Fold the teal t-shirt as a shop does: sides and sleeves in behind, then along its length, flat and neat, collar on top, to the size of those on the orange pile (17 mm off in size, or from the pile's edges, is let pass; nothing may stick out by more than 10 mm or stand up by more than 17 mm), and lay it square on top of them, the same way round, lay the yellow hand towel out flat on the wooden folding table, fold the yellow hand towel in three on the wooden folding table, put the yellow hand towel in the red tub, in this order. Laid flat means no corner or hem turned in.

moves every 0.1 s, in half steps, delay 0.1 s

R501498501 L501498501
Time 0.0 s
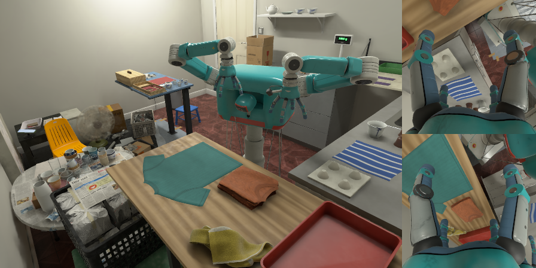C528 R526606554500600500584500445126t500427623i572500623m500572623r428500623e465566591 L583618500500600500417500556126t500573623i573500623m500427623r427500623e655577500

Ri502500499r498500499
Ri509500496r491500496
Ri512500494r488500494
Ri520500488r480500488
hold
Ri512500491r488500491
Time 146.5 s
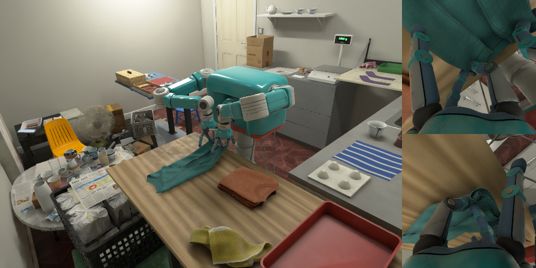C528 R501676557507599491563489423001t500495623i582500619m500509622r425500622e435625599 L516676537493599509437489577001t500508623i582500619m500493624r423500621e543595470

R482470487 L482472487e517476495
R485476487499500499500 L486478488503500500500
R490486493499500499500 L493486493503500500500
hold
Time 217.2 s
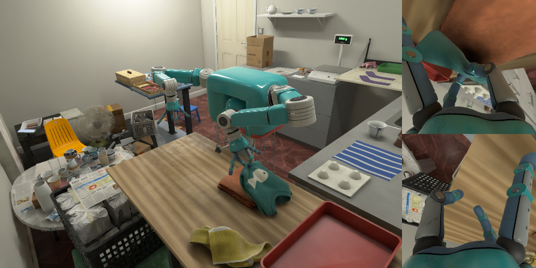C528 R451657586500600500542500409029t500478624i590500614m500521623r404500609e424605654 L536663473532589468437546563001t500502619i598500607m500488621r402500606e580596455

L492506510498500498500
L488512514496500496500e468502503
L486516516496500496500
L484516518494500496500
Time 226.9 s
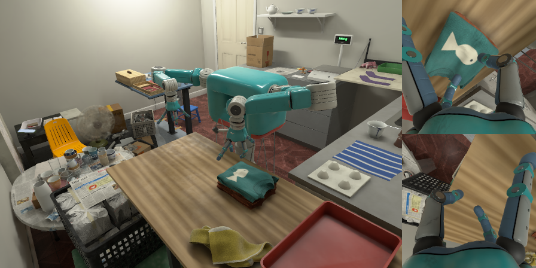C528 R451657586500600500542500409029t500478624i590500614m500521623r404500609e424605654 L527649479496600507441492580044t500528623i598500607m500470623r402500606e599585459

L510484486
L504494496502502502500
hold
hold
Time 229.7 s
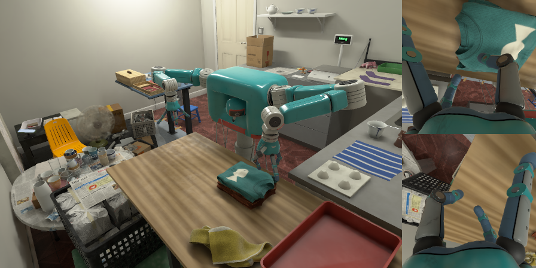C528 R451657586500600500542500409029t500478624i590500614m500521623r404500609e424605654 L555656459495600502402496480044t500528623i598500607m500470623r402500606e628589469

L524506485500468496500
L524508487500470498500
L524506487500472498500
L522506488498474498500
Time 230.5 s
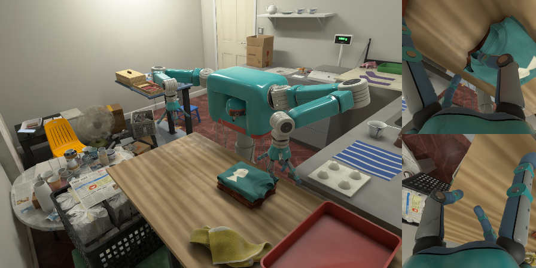C528 R451657586500600500542500409029t500478624i590500614m500521623r404500609e424605654 L564659453499600501419500441044t500528623i598500607m500470623r402500606e633589472

L514502492500484498500
L512502494500486500500
L508500496
hold
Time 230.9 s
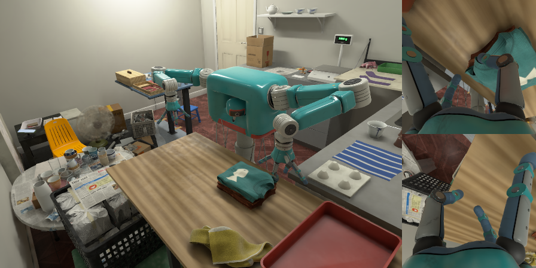C528 R451657586500600500542500409029t500478624i590500614m500521623r404500609e424605654 L567661451500600501428501431044t500528623i598500607m500470623r402500606e634589473

hold
hold
L498502504504498498500t500495500i498500502m500505500r502500502
L496508506508498498500
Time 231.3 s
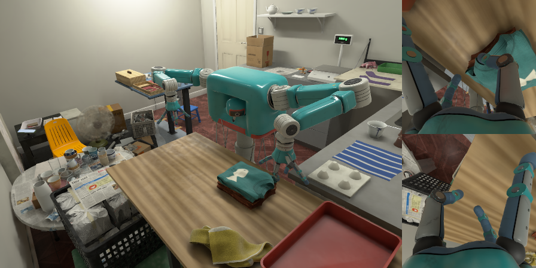C528 R451657586500600500542500409029t500478624i590500614m500521623r404500609e424605654 L567661451500600502429502430043t500527623i598500607m500471623r402500607e634589472

L492512508512498500500t500495500
L492512510514498500500t500497500m500505500
L492514512516498500500t500497499m500504499
L490516512518498500500t500492497i498500502m500512496r503500503
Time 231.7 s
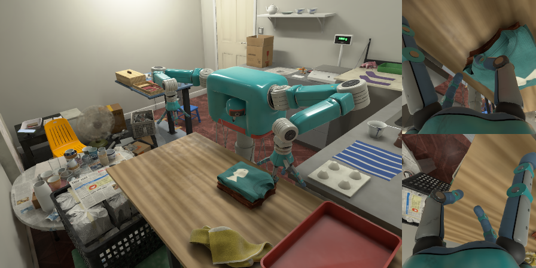C528 R451657586500600500542500409029t500478624i590500614m500521623r404500609e424605654 L565664453501599512430509429032t500522623i596500608m500477623r404500608e631590470

L490518512518498500500t500498499i499500500m500502499r500500501
L488518512518500500500t500495498i498500501m500507497r503500502
L490518512518498500500t500504502i501500499m500496502r499500499e474500485
L490516512518498500500i502500498r498500498
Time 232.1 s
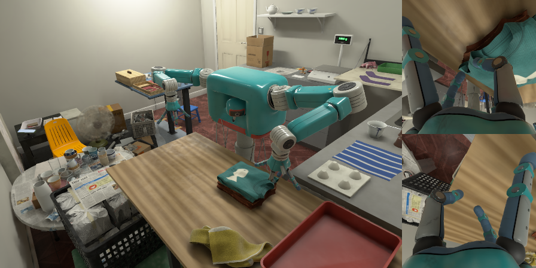C528 R451657586500600500542500409029t500478624i590500614m500521623r404500609e424605654 L563668456501597524431518430021t500517621i593500611m500483621r406500611e628591467

L490514512516498500500i502500498r498500498
L492516512516498498500i503500497r497500497
L494512508514498500500r497500497
L496508506510498500500i503500497r497500497
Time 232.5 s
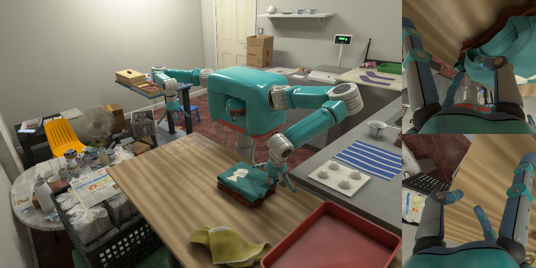C528 R451657586500600500542500409029t500478624i590500614m500521623r404500609e424605654 L561672458502593536432528432029t500521623i593500612m500479623r407500611e622592464

L498504504506500500500
Li503500497
L500498502500500500500
Li506500495
hold
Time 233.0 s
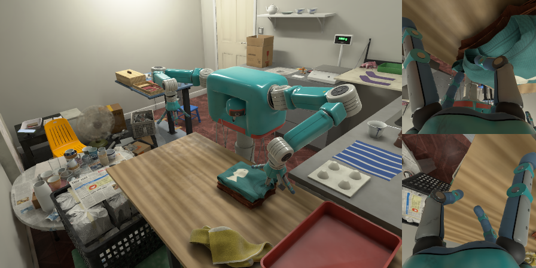C528 R451657586500600500542500409029t500478624i590500614m500521623r404500609e424605654 L561673459502592539432530433030t500521623i592500612m500479623r407500612e621592463

Li503500497
L502502500i502500498
L502506498
L504510498i503500497
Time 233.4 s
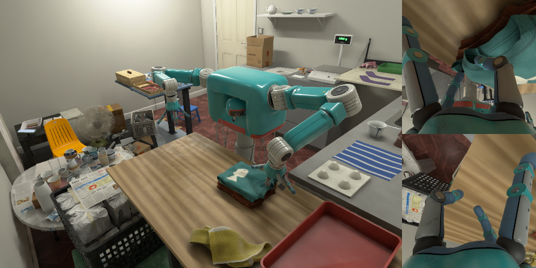C528 R451657586500600500542500409029t500478624i590500614m500521623r404500609e424605654 L560673459502592539432530433030t500521623i594500610m500479623r407500612e621592463

L504510498
L502510498
L502510498i502500498
L502508498500500502500
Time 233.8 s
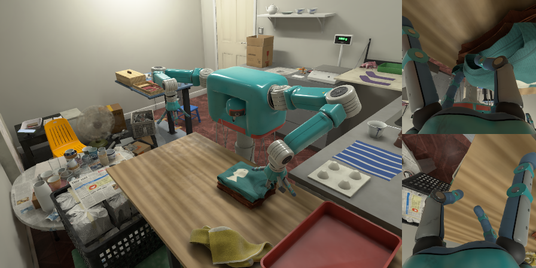C528 R451657586500600500542500409029t500478624i590500614m500521623r404500609e424605654 L561676458502592539432530433030t500521623i594500610m500479623r407500612e620593463

L502508500
L504506504
L506502506
L508500508
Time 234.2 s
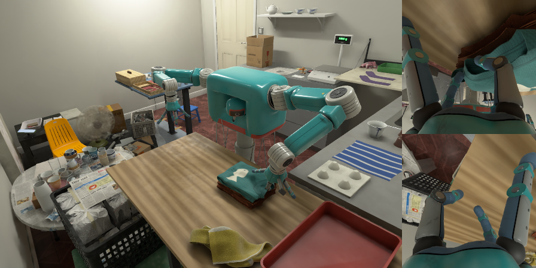C528 R451657586500600500542500409029t500478624i590500614m500521623r404500609e424605654 L561678458501592539432530433030t500521623i594500611m500479623r407500612e620594462

L506500510i502500498
L504500506
hold
hold
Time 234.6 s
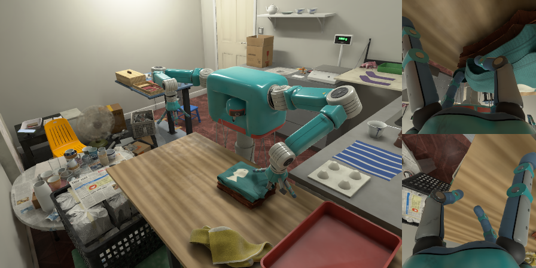C528 R451657586500600500542500409029t500478624i590500614m500521623r404500609e424605654 L562679459501592539432530433030t500521623i593500611m500479623r407500612e621594463

Li502500498
Lt500495500i503500497m500503500
L500498502m500504500
L500498504t500495500m500504500
Lt500495500m500504500
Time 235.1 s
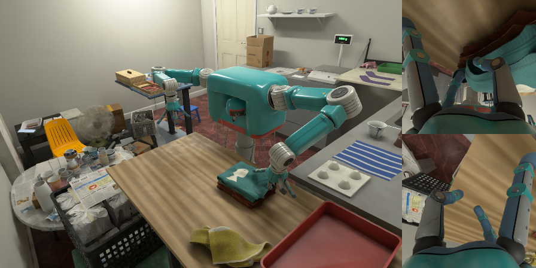C528 R451657586500600500542500409029t500478624i590500614m500521623r404500609e424605654 L562679460501592539432530433023t500517623i592500612m500481623r407500612e621594463

L500498504t500495500m500504500
L500500504t500495500m500504500
L500500504t500495500m500505500
L502498504t500495500m500505500
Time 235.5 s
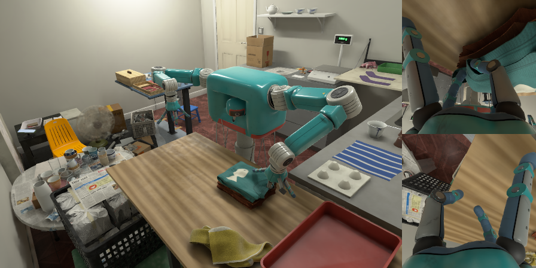C528 R451657586500600500542500409029t500478624i590500614m500521623r404500609e424605654 L562679460501592539432530433012t500511623i592500612m500486623r407500612e621594463

L502498504t500495500m500505500
L500498504t500495500m500505500
L500500504t500495500m500505500
Lt500494500m500505500
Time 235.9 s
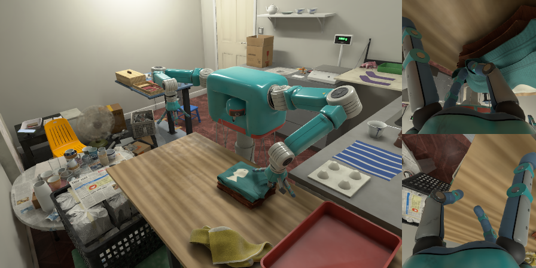C528 R451657586500600500542500409029t500478624i590500614m500521623r404500609e424605654 L562679461501592539432530433003t500506624i592500612m500490623r407500612e621594463

Lt500494500m500506500
Lt500494499m500507500
Lm500509500
Lt500489494m500515494r497500497
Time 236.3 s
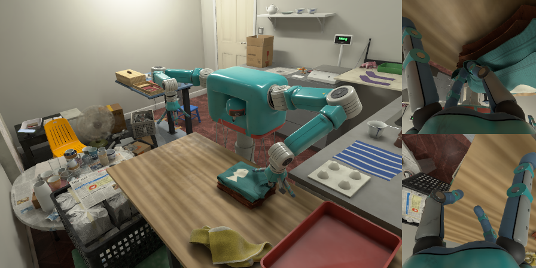C528 R451657586500600500542500409029t500478624i590500614m500521623r404500609e424605654 L562679461501592539432530433000t500505626i592500612m500491626r407500612e621594463

Lt500477485i501500499m500529478r499500499
Lt500468475i499500501m500539461r502500501
Lt500466472i496500503m500542456r504500503
Li496500503m500543457r504500503
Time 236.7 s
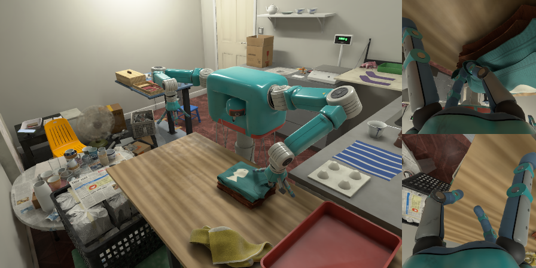C528 R451657586500600500542500409029t500478624i590500614m500521623r404500609e424605654 L562679461501592539432530433000t500503625i591500613m500491626r410500614e621594463

Lt500468473i495500503r503500502
L502494500i495500503
L502490502498500500500i495500503
L502486502496500502500i494500503r499500499
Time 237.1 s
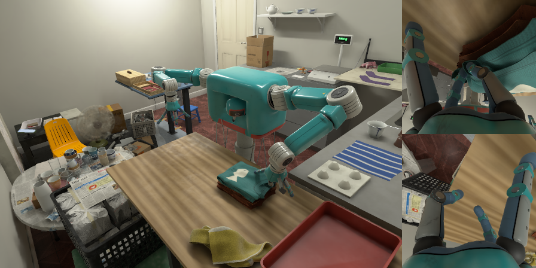C528 R451657586500600500542500409029t500478624i590500614m500521623r404500609e424605654 L562679461501592539432530433000t500503625i585500617m500491626r417500619e621594463

L502482502494498502500i494500503
L504480502494498502500i495500503
L504482502494498504500i494500503r497500498
L506482504492498504500
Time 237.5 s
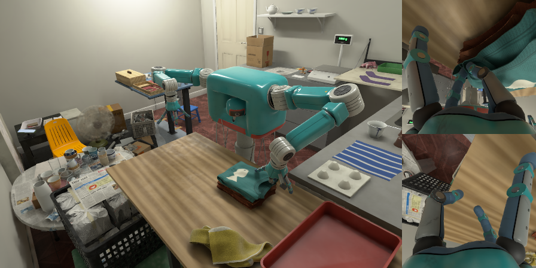C528 R451657586500600500542500409029t500478624i590500614m500521623r404500609e424605654 L563676461499593535432526431000t500503625i579500620m500491626r419500620e624593465

L508482504490498504500i497500501
L508484504490498504500
L508486504490498504500
L508488504492498504500
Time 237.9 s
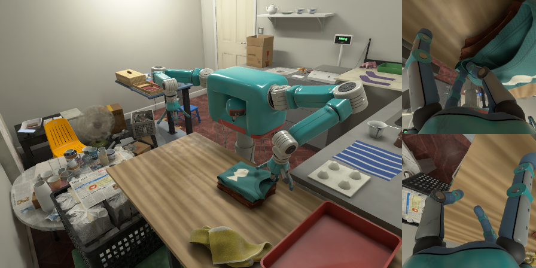C528 R451657586500600500542500409029t500478624i590500614m500521623r404500609e424605654 L564672462495596528433518428000t500503625i575500622m500491626r418500620e630591469

L508490504494498502500
L506494502496498502500
L504496500
hold
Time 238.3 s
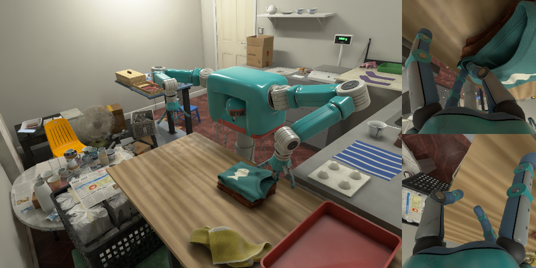C528 R451657586500600500542500409029t500478624i590500614m500521623r404500609e424605654 L565671462493597525433514427000t500503625i575500622m500491626r418500620e632591471

hold
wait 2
L502498500504502494500
L500498500510502488500
L498498500514504484500
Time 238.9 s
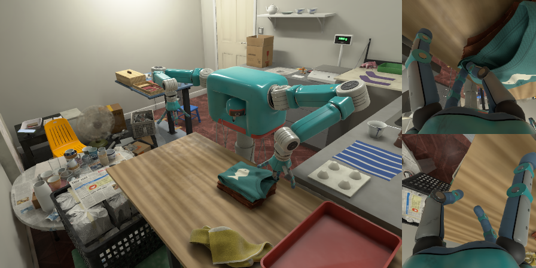C528 R451657587500600500542500409029t500478624i590500614m500521623r404500609e424605654 L565671462496596527433518428000t500503625i575500622m500491626r418500619e631591470

L500498500516504482500
L500498500518504480500
L500500498520504478500
L500500498521506476500
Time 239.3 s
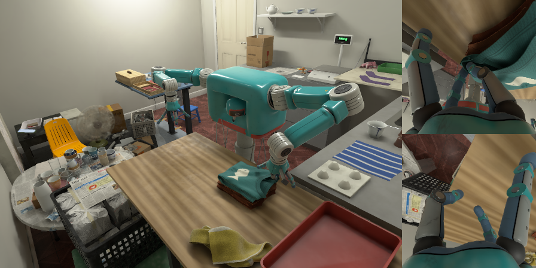C528 R451657586500600500542500409029t500478624i590500614m500521623r404500609e424605654 L565671462513591540436539434000t500503625i575500622m500491626r418500619e621592463

L500500498521506474500
L500500500521506474500e439510475
L502500500521504476500
L500498498521504476500
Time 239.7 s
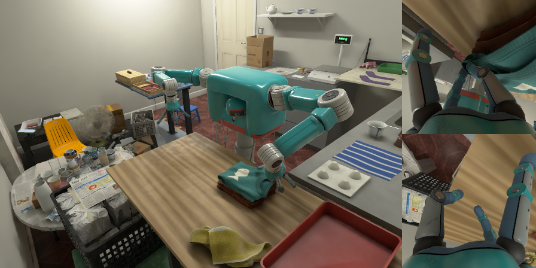C528 R451657586500600500542500409029t500478624i590500614m500521623r404500609e424605654 L566672462531579553443560445000t500501624i576500622m500491626r418500619e609595458

L500500500521506476500m500542458
L500500500520506478500t500474477
L502500500516504480500
L502500500514502484500t500477479
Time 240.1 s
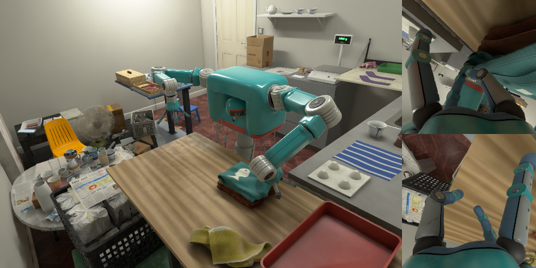C528 R451657586500600500542500409029t500478624i590500614m500521623r404500609e424605654 L566672462544565562452575455000t500496621i576500622m500490626r417500619e600599455

L502500500512502488500
hold
L500496502502502498500
hold
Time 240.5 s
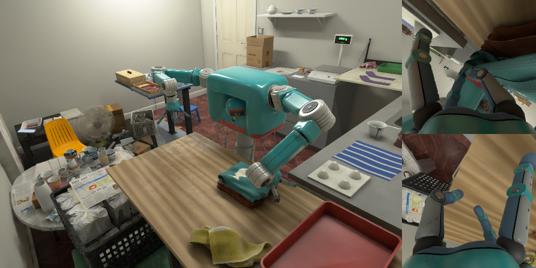C528 R451657586500600500542500409029t500478624i590500614m500521623r404500609e424605654 L566672462550557565457582461000t500496621i576500622m500490626r417500619e595602454

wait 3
L502498500
L502502500498498504500
L504508502496498506500
L506510504496498508500
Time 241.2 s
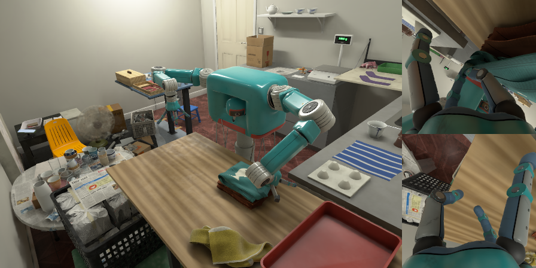C528 R451657586500600500542500409029t500478624i590500614m500521623r404500609e424605654 L566672462549558565456581460000t500496621i576500622m500490626r417500619e596602454

L504512504494498512500
L502514502492498514500
L504514500492498514500
L504514502492498516500
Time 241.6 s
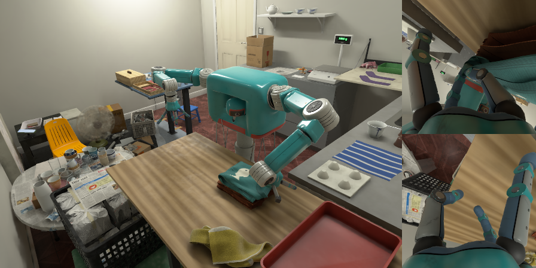C528 R451657586500600500542500409029t500478624i590500614m500521623r404500609e424605654 L566675462543564563451576457000t500496621i576500622m500490626r417500619e599601455

L502512502492496516500
L500510500492496516500
L498508500492498516500
L498508500492498514500
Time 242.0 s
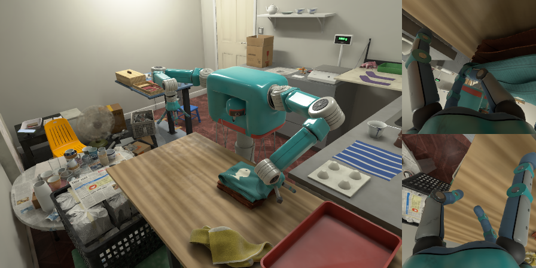C528 R451657586500600500542500409029t500478624i590500614m500521623r404500609e424605654 L566679462534572560443567452000t500495621i576500622m500490626r417500619e604600456

L498506500494498510500
L500502500
hold
hold
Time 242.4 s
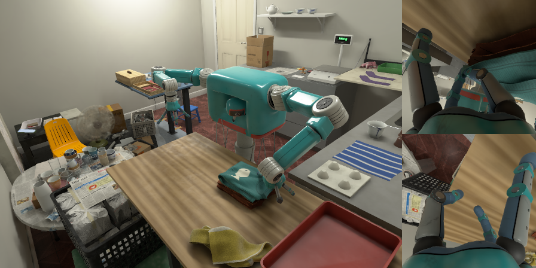C528 R451657586500600500542500409029t500478624i590500614m500521623r404500609e424605654 L566680462528577558439560449000t500495620i576500622m500490626r417500619e607600457

hold
L504498502500500500500t500478480
hold
Lm500543459
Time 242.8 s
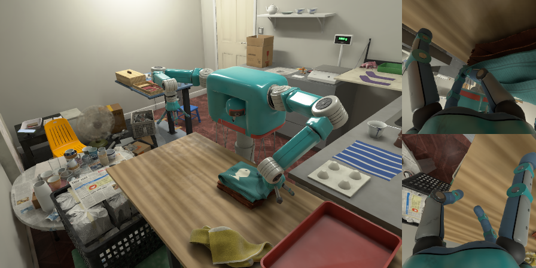C528 R451657586500600500542500409029t500478624i590500614m500521623r404500609e424605654 L565681462527577557439560448000t500495620i576500622m500490626r417500619e607600457

Lt500483485i503500499m500538467r496500497
L502496502498500500500t500501497i512500494m500519485
Lt500517502i515500491m500496495r491500493
L502494500498500502500t500523503i517500488m500490497r491500493
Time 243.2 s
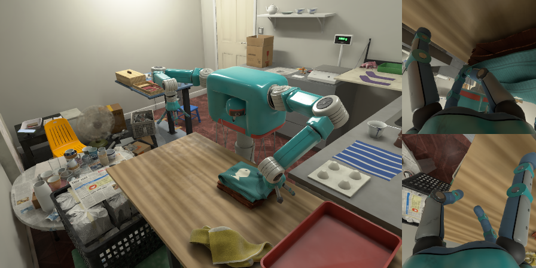C528 R451657586500600500542500409029t500478624i590500614m500521623r404500609e424605654 L566680462527577557439560448000t500496620i579500620m500490626r417500618e607599457

L502494500498500504500t500526504m500488498r492500494
L502494500t500515502
L500496500496498502500t500511502m500496501r495500496
L500496500t500509503
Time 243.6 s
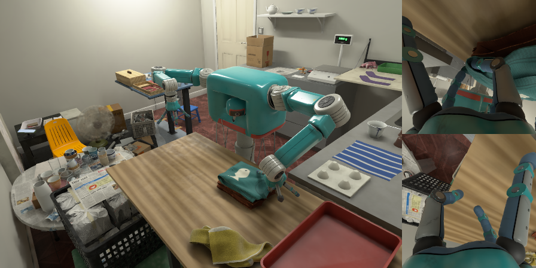C528 R451657587500600500542500409029t500478624i590500614m500521623r404500609e424605654 L566679462526578556438558447022t500516621i595500610m500481622r412500615e609599457

L500496496496500502500
L502492492494500502500t500508503
L504490488492498504500
L504488486490496504500t500506503r497500497
